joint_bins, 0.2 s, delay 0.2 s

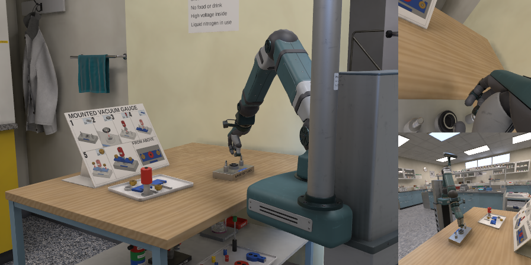R joints 25 43 88 12 1, 668 -261 77, -1 1 -100, 91 -42 -1, 18, tips 16 24 107, 17 70 108, 6 43 74. Torso joints 609. Base. Camera -584 890 455, 78 -61 -16, -62 -79 -1

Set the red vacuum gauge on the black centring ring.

128 128 128 128 128 47 129 128 129 128 129 130 128 128 128 128 128 128 128
